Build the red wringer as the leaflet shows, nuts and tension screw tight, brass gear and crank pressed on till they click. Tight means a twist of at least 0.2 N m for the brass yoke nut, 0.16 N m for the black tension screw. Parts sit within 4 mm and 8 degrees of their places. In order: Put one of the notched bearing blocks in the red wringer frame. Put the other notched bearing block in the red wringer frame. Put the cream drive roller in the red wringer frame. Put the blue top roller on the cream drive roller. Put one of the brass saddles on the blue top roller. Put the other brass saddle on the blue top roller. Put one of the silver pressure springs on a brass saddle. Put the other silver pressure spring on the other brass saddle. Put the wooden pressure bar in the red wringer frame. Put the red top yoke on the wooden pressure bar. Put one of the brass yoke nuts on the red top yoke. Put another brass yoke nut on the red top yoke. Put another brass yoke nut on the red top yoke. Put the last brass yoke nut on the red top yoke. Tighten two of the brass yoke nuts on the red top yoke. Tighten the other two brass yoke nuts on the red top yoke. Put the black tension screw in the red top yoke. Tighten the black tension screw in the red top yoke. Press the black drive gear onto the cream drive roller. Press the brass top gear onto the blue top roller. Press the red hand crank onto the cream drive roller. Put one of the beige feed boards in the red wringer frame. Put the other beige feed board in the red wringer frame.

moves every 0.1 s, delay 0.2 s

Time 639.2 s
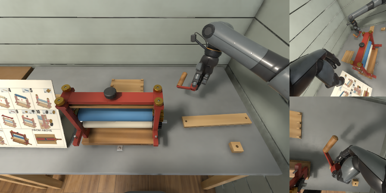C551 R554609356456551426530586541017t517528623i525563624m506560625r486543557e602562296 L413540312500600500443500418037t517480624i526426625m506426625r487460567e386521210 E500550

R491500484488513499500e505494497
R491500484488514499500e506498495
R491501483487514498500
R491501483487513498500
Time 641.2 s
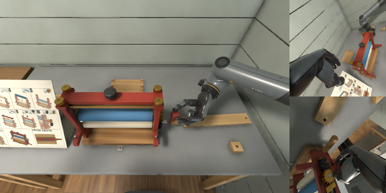C551 R531615321402508483518561423017t516528623i525563624m506560625r486543557e618562276 L413541312500600500443500418037t517480624i526426625m506426625r487460567e386521210 E500550

R500517499497503499500
R500509500499502500500
hold
R500500500
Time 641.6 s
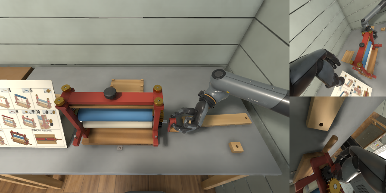C551 R531624320401508490513555418017t516528623i525563624m506560625r486543557e617566276 L413541312500600500443500418037t517480624i526426625m506426625r487460567e386521210 E500550

R500500500500500499500
hold
R500499500
hold
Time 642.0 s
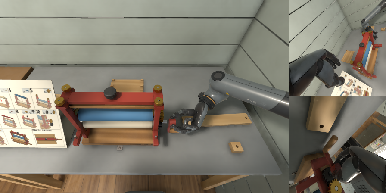C551 R531624320401509491513555417017t516528623i525563624m506560625r486543557e617566276 L413541312500600500443500418037t517480624i526426625m506426625r487460567e386521210 E500550

hold
R498499500499501502500
R496499500498501503500
R495499500498501503500
R496499500499501502500
R496500499
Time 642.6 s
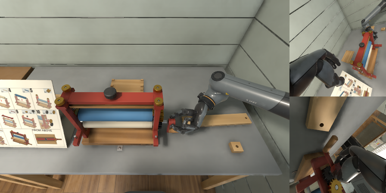C551 R530624320401506491511554417017t516528623i525563624m506560625r486543557e617567276 L413541312500600500443500418037t517480624i526426625m506426625r487460567e386521210 E500550

R495500499
R494500499
R495499500
R497499500
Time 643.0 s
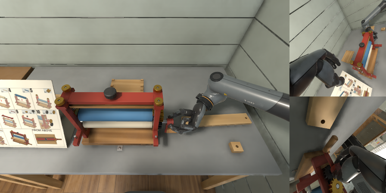C551 R527624320400504492509553416017t516528623i525563624m506560625r486543557e616568277 L413541312500600500443500418037t517480624i526426625m506426625r487460567e386521210 E500550

hold
hold
R496500500
R492500500
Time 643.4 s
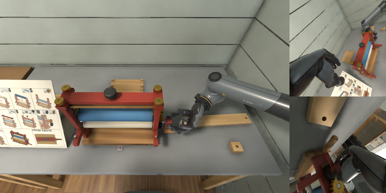C551 R526624320400504492509553416017t516528623i525563624m506560625r486543557e616568277 L413541312500600500443500418037t517480624i526426625m506426625r487460567e386521210 E500550

R492499500
R493499500
R494499500
R495500500
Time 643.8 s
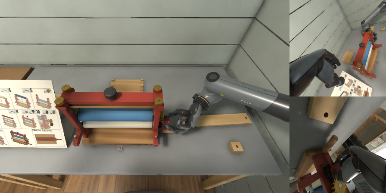C551 R524624320400504492509553416017t516528623i525563624m506560625r486543557e615569278 L413541312500600500443500418037t517480624i526426625m506426625r487460567e386521210 E500550

R495501501
R493500501
hold
hold
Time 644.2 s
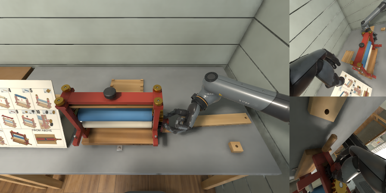C550 R522624320400504492509553416017t517528623i525564624m506557623r486543557e615569278 L413540312500600500443500418037t517480624i526426625m506426625r487460567e385521210 E500550

R494501501
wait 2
R496501501
R498501501
R499501501
R501501501
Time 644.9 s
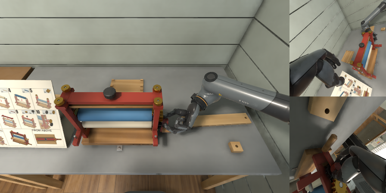C550 R522624320400504492509553416017t517528623i525564624m506557623r486543557e614569278 L413540312500600500443500418037t517480624i526426625m506426625r487460567e385521210 E500550

R503501501
R504501501
L501500501
R504501501
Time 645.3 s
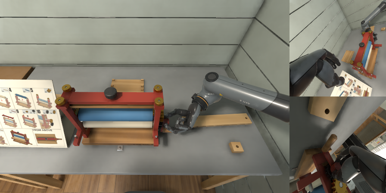C550 R523624320400504492509553416017t517528623i525564624m506557623r486543557e615569278 L413541312500600500443500418037t517480624i526426625m506426625r487460567e386521210 E500550

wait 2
R502501501t502534486m500479487
R500501501t501527491i499486496m500484491
Rt500509498i500495499m500494497
R500501501t500499500i500501500m500501500 L500500500
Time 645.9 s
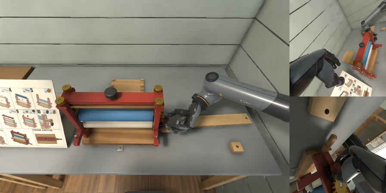C551 R523624320400504492509553416017t517528623i525564624m506557623r486543557e616569278 L413541312500600500443500418037t517480624i526426625m506426625r487460567e386521210 E500550

R500501501500500500500t500499500i500501500
Rt500499500i500502500m500502500
Rt500498500i500502500m500502500
Rt500495500i501506500m500508500r500499502
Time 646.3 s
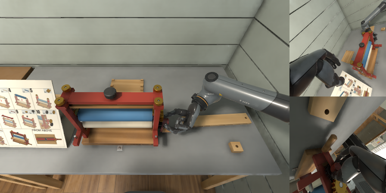C550 R523624320400504492509553416021t517525623i525566625m506559624r486543557e615569278 L413541312500600500443500418037t517480624i526426625m506426625r487460567e386521210 E500550

Rt500489500i501511500m500518500r500499505
Rt500491500i501511500m500522500r500497506
Ri501506500m500513501r500498506
Rm500503501r500499505
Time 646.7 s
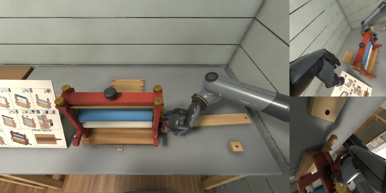C551 R523624320400504492509553416038t517519623i526574625m506571624r487542560e615569278 L413541312500600500443500418037t517480624i526426625m506426625r487460567e386521210 E500550

Rr500500504
hold
Rt500501500
hold
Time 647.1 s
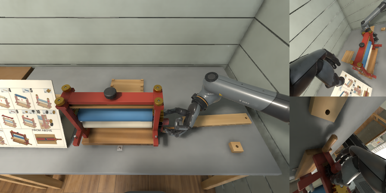C551 R523624320400504492509553416047t517515623i526578625m506578625r487540566e615569278 L413541312500600500443500418037t517480624i526426625m506426625r487460567e386521210 E500550

hold
R507500499
R516499499
R525498500
R532497500
R534496499
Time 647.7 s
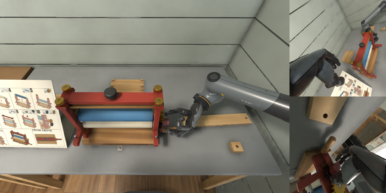C551 R526624320400504492509553416046t517516623i526578625m506578625r487540566e616568277 L413541312500600500443500418037t517480624i526426625m506426625r487460567e386521210 E500550

R532495499
R525496500
R518498500
R509499500
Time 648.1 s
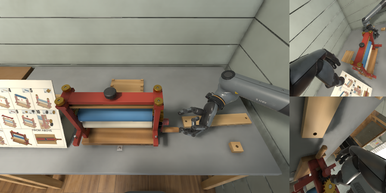C551 R542622320400504492509553416046t517516623i526578625m506578625r487540566e620563271 L413541312500600500443500418037t517480624i526426625m506426625r487460567e386521210 E500550

hold
hold
R500500500
hold
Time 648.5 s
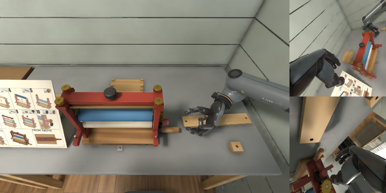C551 R545621320400504492509553416046t517516623i526578625m506578625r487540566e621563271 L413541312500600500443500418037t517480624i526426625m506426625r487460567e386521210 E500550

Rt499497501i500504501m500495498
Rt499488502i501513502m500480488
Rt500479500i502521500m500472472
Rt500476498i502522498m500472459
Rt501482497m500485464
Rm500494478
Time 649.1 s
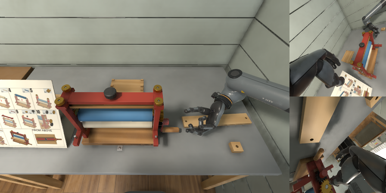C551 R545621320400504492509553416057t516501625i528594626m506554606r487540566e621563271 L413541312500600500443500418037t517480624i526426625m506426625r487460567e386521210 E500550

hold
Rm500499497
hold
Rm500500499e500508496
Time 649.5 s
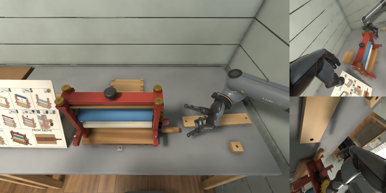C551 R545621320400504492509553416071t517487622i529605624m506544576r487540566e621563271 L413541312500600500443500418037t517480624i526426625m506426625r487460567e386521210 E500550

Re500518491
Re499523489
Re498524488
Re496525488
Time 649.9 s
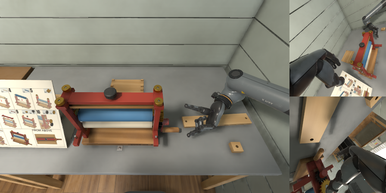C551 R545621320400504492509553416071t517487622i529605624m506544575r487540566e621567269 L413541312500600500443500418037t517480624i526426625m506426625r487460567e386521210 E500550

Re494527488
Re492528489
R499500499499500500500e490528489
Re491521492
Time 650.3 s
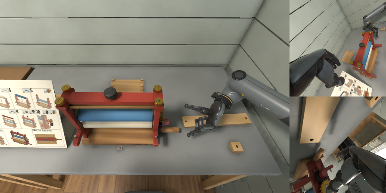C551 R545621320400504492509554416071t517487622i529605624m506544575r487540566e619578264 L413541312500600500443500418037t517480624i526426625m506426625r487460567e386521210 E500550

hold
hold
hold
R501500506499501498500t500504501i500496501e501494507
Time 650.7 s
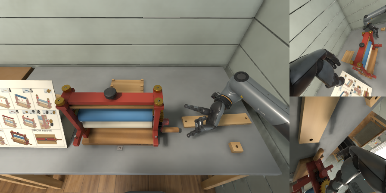C551 R545622320400504492509553416071t517487622i529605624m506544575r487540566e616586261 L413541312500600500443500418037t517480624i526426625m506426625r487460567e386521210 E500550

R503501514497501496500t500510502i499490501e501488516
R505501522496502494500t500511502i499489501e499484524
R506501528494502492500i500495500e494485529
R507500534493503489500t500504500i500496500e490483534
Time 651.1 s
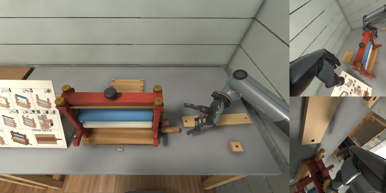C550 R545622323401507493510551414065t517491623i528600625m506544575r487540566e616584264 L413541312500600500443500418037t517480624i526426625m506426625r487460567e386521210 E500550

R508501538492503487500t500503500i500496500e485483538
R510501539491504487500e481481539
R511502536491504486500t500502500i500497500e479480537
R515502528491504486500t500512500i499489500m500500497r500500498e481481531
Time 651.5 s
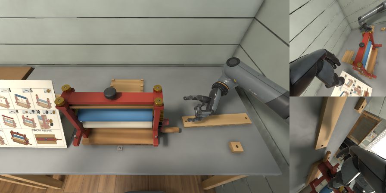C551 R549623339403524495514538408051t517500624i528591625m506544575r487540566e609574283 L413541312500600500443500418037t517480624i526426625m506426625r487460567e386521210 E500550

R518501519491504486500t499500500i500499500m500500499r500500501e484484524
R523501510491504486500t500507500i500494500m500500499r500500499e490484515
R526501501491504486500t500495500i501506500m500500502r500500501e497484508
R530501492491504486500m500500501e505483502
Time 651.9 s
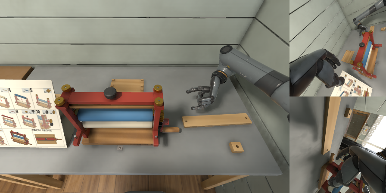C551 R556624350409541496515523404041t517507624i527584625m506544573r487540566e603569292 L413541312500600500443500418037t517480624i526426625m506426625r487460567e386521210 E500550

R533502485491503486500e509481498
R534502480491503487500e512480493
R533501479491503488500e512484491
R529501481492502489500e508484494
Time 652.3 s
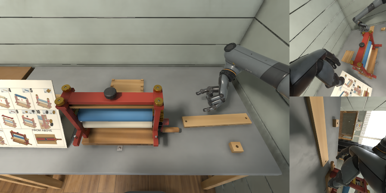C551 R569626347419559494512506401048t517502624i527590625m506544575r487540566e604561294 L413541312500600500443500418037t517480624i526426625m506426625r487460567e386521210 E500550

R523502484494502491500e505483497
R517501488495502493500e502487500
R512500492497501495500e501490500
R506500496499500498500
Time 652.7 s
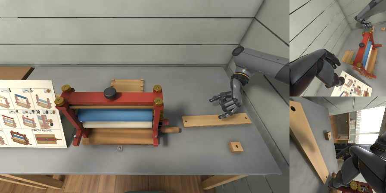C551 R583627338430571490507492401049t517502624i528590625m506544575r487540566e608552291 L413541312500600500443500418037t517480624i526426625m506426625r487460567e386521210 E500550

hold
R500500500
hold
R500501500
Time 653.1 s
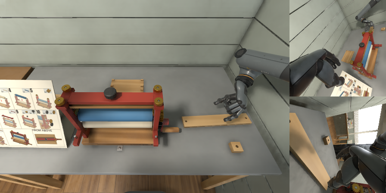C551 R585627337432573489506490401049t517502624i527590625m506544575r487540566e609551291 L413541312500600500443500418037t517480624i526426625m506426625r487460567e386521210 E500550

R501507500
R502514500
R503521500
R504526499500499500500
R503524499
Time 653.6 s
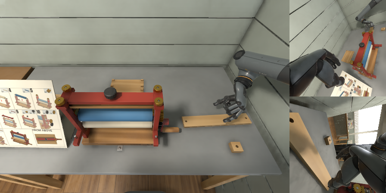C551 R586630337432573489506490401049t517502624i527590625m506544575r487540566e608553292 L413541312500600500443500418037t517480624i526426625m506426625r487460567e386521210 E500550

R502520499
R502518500500500500500
R501517500
R500515500
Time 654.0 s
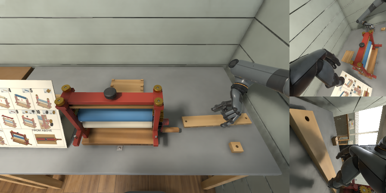C551 R587642336432572488507490401049t517502624i527590625m506544575r487540566e603562295 L413541312500600500443500418037t517480624i526426625m506426625r487460567e386521210 E500550

R500512500
R500507500
hold
Rt502499500i500499500
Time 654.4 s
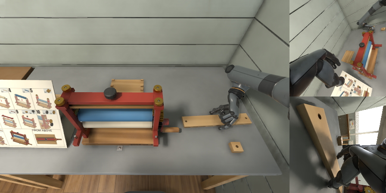C551 R588647337432572488507490401048t515502624i528590625m506544575r487540566e600565296 L413541312500600500443500418037t517480624i526426625m506426625r487460567e386521210 E500550

Rt502507500i499492500m500500499r500500499
Rt503517500i499482499m500500497r500500497
Rt503529498i498471497
Rt503529496i497471495m500500497r500500497
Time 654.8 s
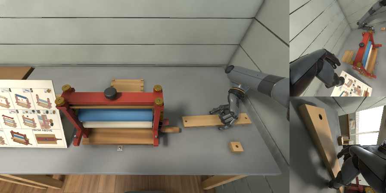C550 R588647337432572488507490401047t515503624i527589625m506544574r487540566e600565296 L413541312500600500443500418037t517480624i526426625m506426625r487460567e386521210 E500550

Rt503528494i498472493m500500497r500500497
Ri497471493m500500497
R499502500m500500497r500500497
R499498500m500500497r500500497
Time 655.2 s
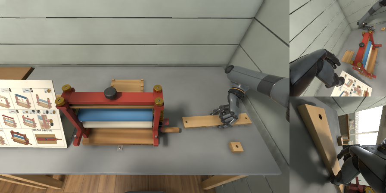C550 R588647337432572487507489401031t515514624i527580625m506544570r487540562e600566296 L413541312500600500443500418037t517480624i526426625m506426625r487460567e386521210 E500550

R499493501m500500497
R500487501m500500497r500501498
R500483500
R500481500t506527495m500500497r500501498
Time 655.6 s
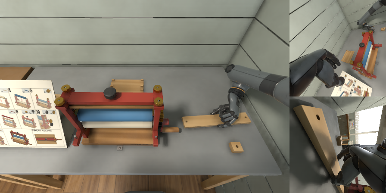C551 R587645336432572488507490401031t514514623i526579625m506544566r487540559e602563295 L413541312500600500443500418037t517480624i526426625m506426625r487460567e386521210 E500550

R500480500e507485497
R500483500e505486498
R501487500m500501499r500502499
R500492500
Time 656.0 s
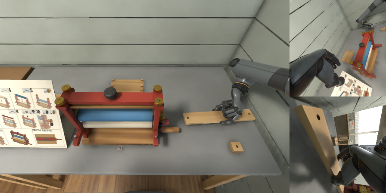C551 R587637336432573488507490401032t515513624i526579625m506544563r487541557e605557293 L413541312500600500443500418037t517480624i526426625m506426625r487460567e386521210 E500550

hold
hold
hold
R499498499501498501500
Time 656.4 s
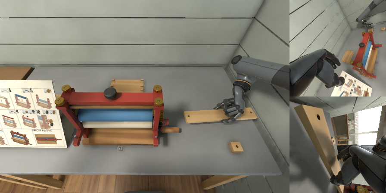C551 R587635337432572488507490401032t515513624i526579625m506545563r486543556e606556293 L413541312500600500443500418037t517480624i526426625m506426625r487460567e386521210 E500550

R497495497502495502500
R494492496503492503500
R491490495504489503500
R490488494504486504500
